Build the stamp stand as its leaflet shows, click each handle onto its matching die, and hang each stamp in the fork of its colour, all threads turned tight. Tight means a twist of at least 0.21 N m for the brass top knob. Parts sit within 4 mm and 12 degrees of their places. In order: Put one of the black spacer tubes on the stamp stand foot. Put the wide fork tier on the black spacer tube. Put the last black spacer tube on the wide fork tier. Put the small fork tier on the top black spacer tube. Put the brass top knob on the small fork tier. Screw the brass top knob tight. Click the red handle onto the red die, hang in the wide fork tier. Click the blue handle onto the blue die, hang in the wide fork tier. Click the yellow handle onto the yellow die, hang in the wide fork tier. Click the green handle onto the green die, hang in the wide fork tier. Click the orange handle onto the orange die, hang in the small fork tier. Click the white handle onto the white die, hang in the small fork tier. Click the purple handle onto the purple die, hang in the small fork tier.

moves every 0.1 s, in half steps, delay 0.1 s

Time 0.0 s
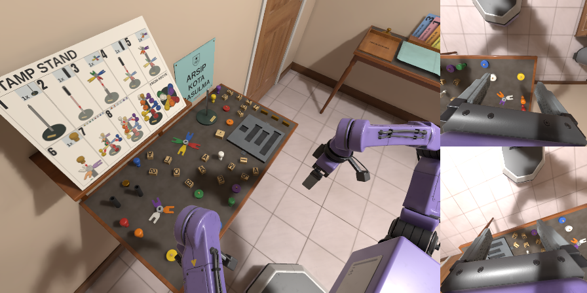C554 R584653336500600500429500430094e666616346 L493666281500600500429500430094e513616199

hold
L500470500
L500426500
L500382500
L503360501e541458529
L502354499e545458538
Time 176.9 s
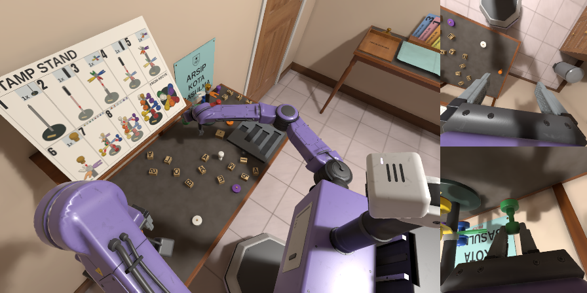C554 R464699445456565562418500443027e574660407 L460621272500600500459500409094e518603223

Re458504471
hold
hold
R499500498500500500500
hold
hold
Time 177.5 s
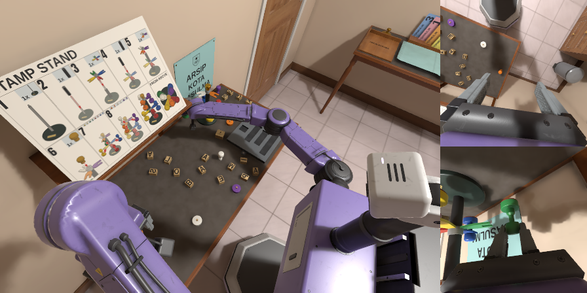C554 R463698453468565569409500458027e564661401 L460621272500600500459500409094e518603223

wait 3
R519502516
R535502532
R552504544
R556502544
R554502534
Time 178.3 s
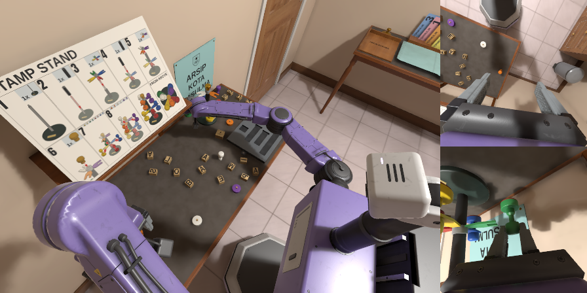C554 R467698456467565569410500457027e568661404 L460621271500600500459500409094e518603223

R544502523
R532504511
R520508506
R512508503
hold
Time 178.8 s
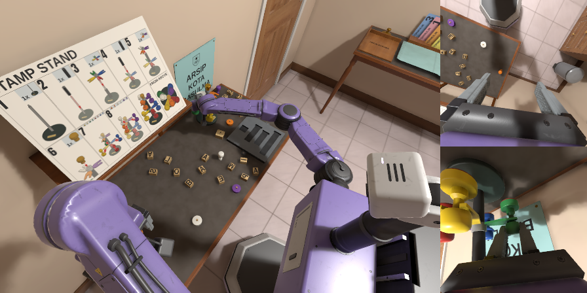C554 R476699461467565569410500457027e576660408 L460621272500600500459500409094e518603223

hold
hold
R500500500500500500515
hold
hold
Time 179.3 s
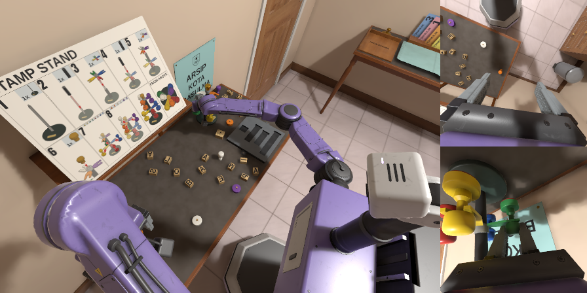C554 R476700461467565569410500457041e577661409 L460621272500600500459500409094e518603223

hold
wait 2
R507482472500494500506
R512468441500486500500
R505472404497470499500e547496520
R493490379496458497500
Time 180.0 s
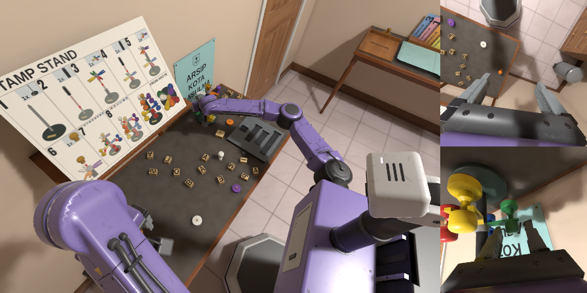C554 R477698458466565568411500455048e579660410 L460621272500600500459500409094e518603223

R477510365496450497500
R470522359496448497500
R467528356496448497500
R467528356496448497500e503508501
R465526357498448496500e490512498
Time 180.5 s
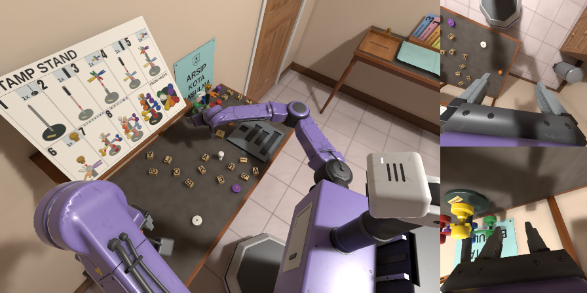C554 R474699432447567553429500430048e586660412 L460621272500600500459500409094e518603223

R464526355498448496500e485514496
R462522356498450496500
R462518356498450496500
R462514356498450496500
R462510356498450496500e459506484
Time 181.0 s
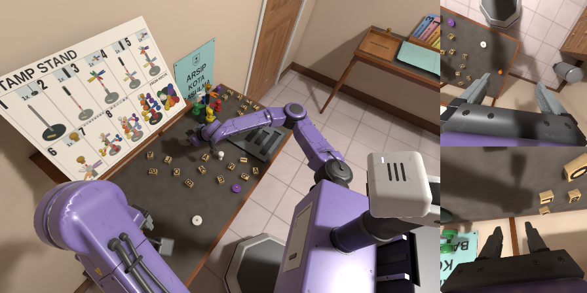C554 R466704403434568531458501409048e583661411 L460621272500600500459500409094e518603223

R462508356498450496500
R462506356497452495500
R462504356498452496500
R462504356498454496500e442504468
R463502358498454496500e437510461
